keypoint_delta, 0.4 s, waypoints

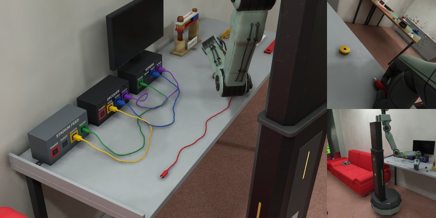R 328 1076 1728, 1 100 0, 98 0 -19, 5, tips 22 38 129, 24 72 130, 8 53 90, -13 48 79. Base. Camera 1073, 0 56 83, 100 0 0

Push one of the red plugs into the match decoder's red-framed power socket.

R500501500505500498495500500t501508496i501492497m500500497r500501497 B500500500
